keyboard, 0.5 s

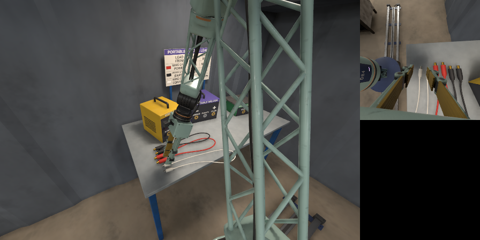R -66 552 496, -31 94 -16, -32 5 95, 48. Base. Camera 678, 0 54 84, 100 0 0

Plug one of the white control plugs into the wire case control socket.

> d9 f56 w1 j1 x19
